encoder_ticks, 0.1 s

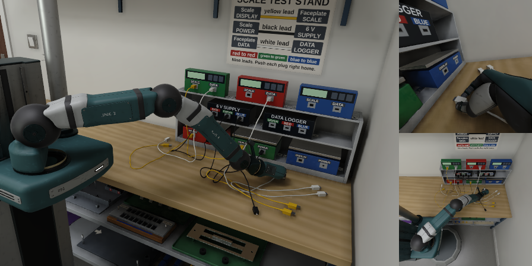R joints -47 75 61 -18 66, 592 621 12, 0 81 -59, 100 0 0, 3, tips 16 34 124, 16 60 125, 7 44 68. Torso joints 638. Base. Camera 727 -456 584, -38 84 -37, 90 43 5
1515,2905,2739,1840,2804,3,16,34,124,16,60,125,7,44,68,638,0,0,2048

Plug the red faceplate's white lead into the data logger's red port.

1516,2900,2745,1841,2804,0,16,48,119,18,46,121,7,44,66,638,0,0,2048
